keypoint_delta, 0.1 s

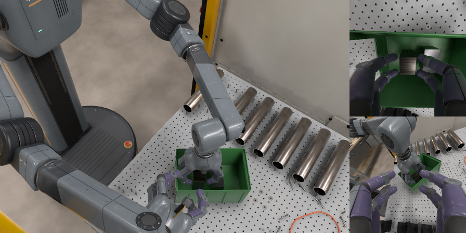R 49 845 333, 32 54 78, 78 32 -54, 58, tips 22 -38 176, 22 39 176, -22 39 176, -22 -38 176. L 116 1051 465, 0 100 0, 100 0 4, 49, tips 22 34 176, 22 -34 176, -22 -34 176, -22 34 176. Camera 1129, 3 83 55, 100 -3 0

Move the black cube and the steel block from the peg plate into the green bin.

R500500500503501498496498503t500500500i500500500m500500500r500500500 L500477500505499500496499500t500500500i500500500m500500500r500500500
